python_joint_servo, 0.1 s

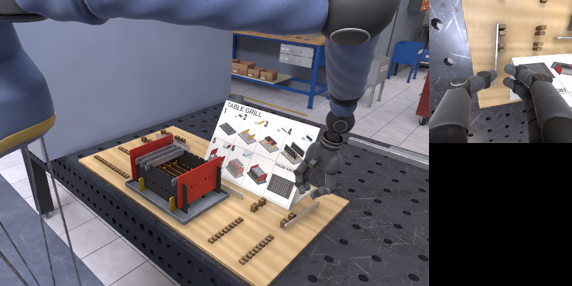R joints 92 82 -125 87 -52 12 31, 574 -757 122, 7 19 -98, 41 89 20, 12, tips 0 -18 177, 15 16 178, -15 16 178. Torso joints 894. Base. Camera -388 -811 725, 83 34 -44, 39 -92 2
arm.servo_j([1.610, 1.430, -2.176, 1.516, -0.910, 0.208, 0.538])
arm.gripper.move(0.012)
arm.move_thumb(0.000, -0.018, 0.177)
arm.move_index(0.015, 0.016, 0.178)
arm.move_middle(-0.015, 0.016, 0.178)
torso.move(0.894)
base.move(0.000, 0.000, 0.000)

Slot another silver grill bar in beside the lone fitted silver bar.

arm.servo_j([1.542, 1.400, -2.183, 1.490, -0.829, 0.207, 0.550])
